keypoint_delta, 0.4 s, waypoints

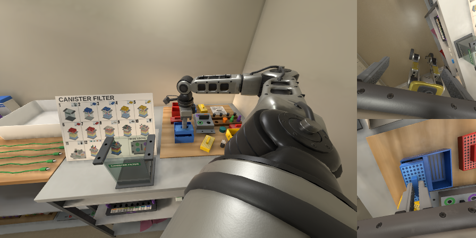R 30 393 456, 0 100 0, -6 0 100, 11. L -365 88 -42, 0 100 0, 59 0 81, 110. Base. Head -54 38. Camera 505, 0 61 79, 100 0 0

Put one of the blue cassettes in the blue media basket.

R499519500499500510501500489 B500500500 E500500
